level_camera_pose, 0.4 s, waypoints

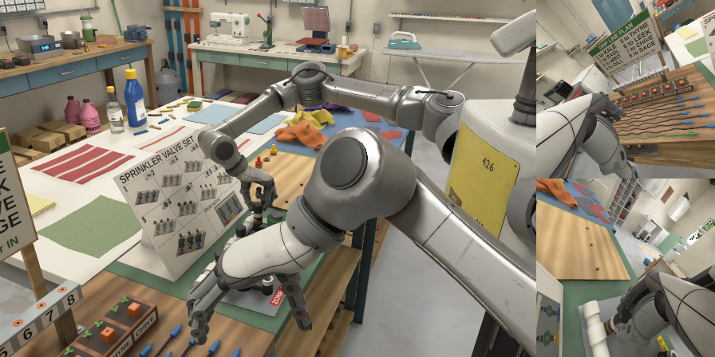R -26 637 1066, 0 100 -1, 94 0 33, 18, tips 16 32 134, 27 65 136, 7 67 135, -11 46 60. L -14 388 383, 0 100 0, 100 0 4, 104, tips 9 10 133, 25 -112 135, 7 -113 135, -11 -113 131. Base. Camera 1567, 0 46 89, 100 -1 0
R494659516500600499594500533018t500500500i500500500m500500500r500500500 L496597346500600500600500504104t500500500i500500500m500500500r500500500 B500500500

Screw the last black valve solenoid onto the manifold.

R494659517500600499589500454004t501527490i496484493m499486493r500499501 B500501500
